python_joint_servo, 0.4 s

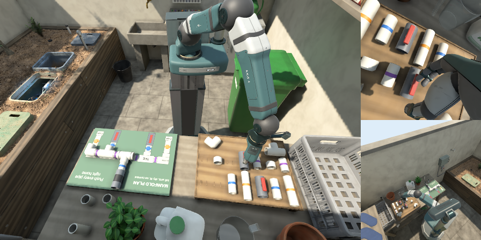R joints -24 53 87 40 52, 543 252 1056, -53 28 -80, 71 -37 -60, 49, tips 15 15 124, 23 79 125, 7 79 125. Torso joints 877. Base. Camera 877 -56 1732, -61 0 -79, 2 100 -2
arm.servo_j([-0.415, 0.922, 1.512, 0.704, 0.903])
arm.gripper.move(0.049)
arm.move_thumb(0.015, 0.015, 0.124)
arm.move_index(0.023, 0.079, 0.125)
arm.move_middle(0.007, 0.079, 0.125)
torso.move(0.877)
base.move(0.000, 0.000, 0.000)

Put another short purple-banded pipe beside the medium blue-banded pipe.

arm.servo_j([-0.423, 0.886, 1.619, 0.512, 0.885])
arm.gripper.move(0.067)
arm.move_thumb(0.015, 0.003, 0.124)
arm.move_index(0.024, 0.090, 0.125)
arm.move_middle(0.007, 0.091, 0.125)
base.move(0.000, 0.000, -0.001)
